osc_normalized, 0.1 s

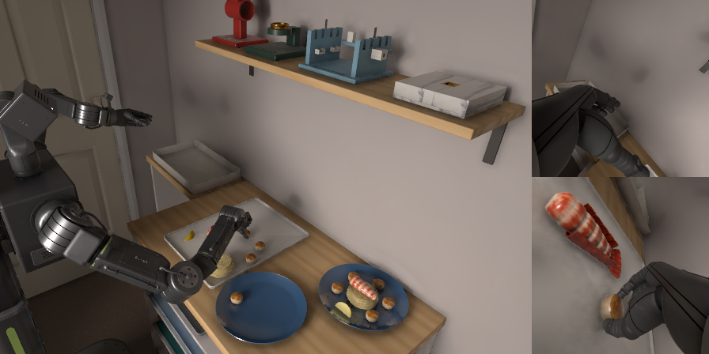R 644 -164 22, 40 -13 -91, 48 87 9, 19, tips 12 17 105, 13 61 106, 5 37 62, -8 34 55, -18 33 50. L 467 181 395, 76 -54 -36, -54 -84 11, 81, tips 13 10 103, 18 -89 104, 3 -89 105, -11 -90 102, -24 -88 86. Base. Camera -47 -1069 903, 57 66 -49, 76 -64 3

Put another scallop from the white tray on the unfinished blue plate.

[0.000, 0.000, 0.000, 0.000, 0.000, 0.000, 0.92, 0.000, 0.007, 0.000, 0.003, -0.008, 0.000, 0.000, 0.000, -0.007, 0.000, 0.000, 0.000, 0.000, 0.003, -0.006, 0.000, 0.000, 0.000, 0.000, 0.000, 0.000, -1.00, 0.000, 0.000, 0.000, 0.000, 0.000, 0.000, 0.000, 0.000, 0.000, 0.000, 0.000, 0.000, 0.000, 0.000, 0.000, 0.000, 0.000, 0.000]
